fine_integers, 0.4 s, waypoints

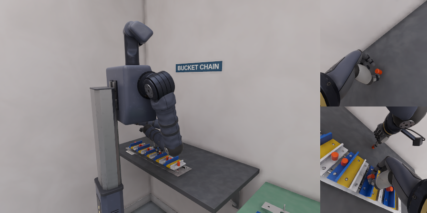R 298 173 67, 2 1 -100, 98 18 2, 5, tips 16 32 124, 16 59 125, 7 45 63, -10 43 56, -22 42 51. L 503 245 39, 2 1 -100, -98 -19 -2, 17, tips 15 -24 124, 15 -69 125, 7 -43 75, -10 -40 66, -21 -39 59. Base. Camera -323 -890 617, 50 85 -18, 86 -51 -2
29787,17295,6654,20011,24081,325,508,1596,3227,12414,1603,5949,12520,675,4521,6299,-1047,4286,5593,-2218,4207,5067,50301,24501,3911,-24066,19903,-200,1684,1507,-2446,12426,1542,-6910,12514,657,-4349,7467,-988,-4023,6601,-2082,-3875,5946,0,0,0

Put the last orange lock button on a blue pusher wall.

29774,17236,5891,20012,24083,320,0,1667,4634,12010,1819,4526,12014,671,4532,6306,-1068,4312,5588,-2181,4207,5058,50319,24503,2762,-24065,19899,-198,1670,1520,-2460,12410,1506,-6874,12543,654,-4348,7475,-994,-4027,6665,-2051,-3876,5950,5,1,-2
